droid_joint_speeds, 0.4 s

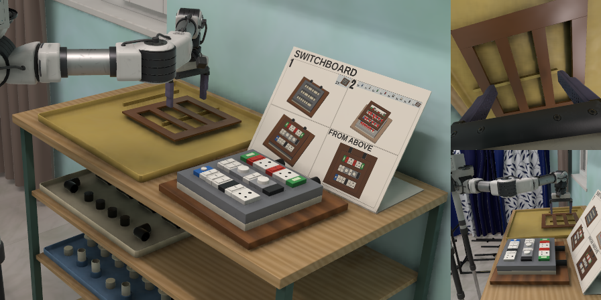R joints 44 90 -90 84 91 -90 -45, 819 -18 77, -1 1 -100, -100 9 1, 107. Torso joints 635. Base. Camera -545 -1455 818, 66 62 -41, 70 -71 5

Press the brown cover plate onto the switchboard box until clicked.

[0.03, -0.07, -0.04, 0.04, -0.06, 0.05, 0.01, 0.03, 0.000, 0.000, 0.000, 0.000]
